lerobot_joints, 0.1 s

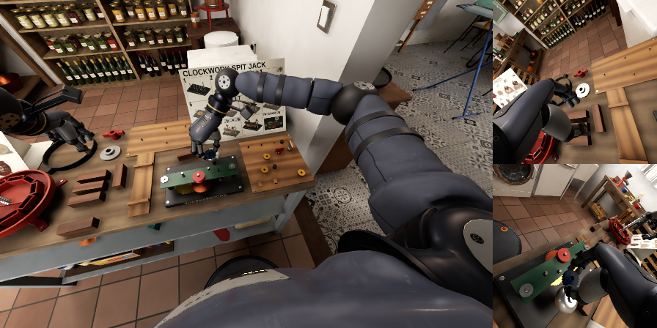R joints 82 26 -87 84 117 -69 -62, 496 -4 963, -1 3 -100, -40 92 3, 25, tips 15 25 124, 24 64 126, 6 64 125, -10 42 57, -22 42 51. L joints 87 65 -80 113 58 -81 65, 554 319 1045, 1 0 -100, -96 -29 -1, 37, tips 15 -21 124, 23 -73 125, 6 -73 125, -10 -41 66, -21 -39 59. Torso joints 702. Base. Camera 120 -21 1403, 55 -16 -82, -28 -96 0
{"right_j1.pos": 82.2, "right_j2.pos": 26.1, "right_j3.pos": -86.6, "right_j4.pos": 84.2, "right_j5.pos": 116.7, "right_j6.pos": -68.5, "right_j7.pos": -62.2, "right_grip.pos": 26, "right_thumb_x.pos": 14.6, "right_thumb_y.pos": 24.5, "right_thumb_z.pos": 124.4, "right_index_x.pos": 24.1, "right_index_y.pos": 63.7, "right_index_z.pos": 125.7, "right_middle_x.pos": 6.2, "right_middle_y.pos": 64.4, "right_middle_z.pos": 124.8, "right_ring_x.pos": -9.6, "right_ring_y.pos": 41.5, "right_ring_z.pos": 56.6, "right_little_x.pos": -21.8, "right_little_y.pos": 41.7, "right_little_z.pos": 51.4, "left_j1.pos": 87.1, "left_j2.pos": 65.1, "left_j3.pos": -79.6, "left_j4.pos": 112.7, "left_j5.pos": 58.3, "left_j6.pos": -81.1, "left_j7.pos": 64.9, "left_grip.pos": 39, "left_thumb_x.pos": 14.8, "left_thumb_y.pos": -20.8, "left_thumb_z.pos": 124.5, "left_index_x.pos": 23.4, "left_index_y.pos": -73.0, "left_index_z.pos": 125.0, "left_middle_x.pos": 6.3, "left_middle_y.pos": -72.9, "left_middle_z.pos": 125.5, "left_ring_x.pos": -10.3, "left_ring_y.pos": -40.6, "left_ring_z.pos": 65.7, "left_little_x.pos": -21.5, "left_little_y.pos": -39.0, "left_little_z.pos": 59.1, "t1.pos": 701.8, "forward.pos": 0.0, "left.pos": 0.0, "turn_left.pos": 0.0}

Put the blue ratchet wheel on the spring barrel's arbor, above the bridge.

{"right_j1.pos": 82.7, "right_j2.pos": 19.0, "right_j3.pos": -86.7, "right_j4.pos": 82.9, "right_j5.pos": 115.2, "right_j6.pos": -67.0, "right_j7.pos": -58.0, "right_grip.pos": 10, "right_thumb_x.pos": 16.8, "right_thumb_y.pos": 40.2, "right_thumb_z.pos": 120.9, "right_index_x.pos": 22.8, "right_index_y.pos": 55.0, "right_index_z.pos": 123.4, "right_middle_x.pos": 6.4, "right_middle_y.pos": 58.0, "right_middle_z.pos": 122.6, "right_ring_x.pos": -10.6, "right_ring_y.pos": 42.6, "right_ring_z.pos": 55.6, "right_little_x.pos": -21.5, "right_little_y.pos": 41.8, "right_little_z.pos": 50.9, "left_j1.pos": 86.9, "left_j2.pos": 65.2, "left_j3.pos": -79.7, "left_j4.pos": 112.7, "left_j5.pos": 58.1, "left_j6.pos": -80.9, "left_j7.pos": 65.0, "left_grip.pos": 39, "left_thumb_x.pos": 14.9, "left_thumb_y.pos": -20.6, "left_thumb_z.pos": 124.5, "left_index_x.pos": 23.4, "left_index_y.pos": -73.1, "left_index_z.pos": 125.0, "left_middle_x.pos": 6.3, "left_middle_y.pos": -72.9, "left_middle_z.pos": 125.4, "left_ring_x.pos": -10.3, "left_ring_y.pos": -40.4, "left_ring_z.pos": 65.2, "left_little_x.pos": -21.1, "left_little_y.pos": -39.1, "left_little_z.pos": 59.1, "t1.pos": 704.1, "forward.pos": 0.0, "left.pos": 0.0, "turn_left.pos": 0.0}
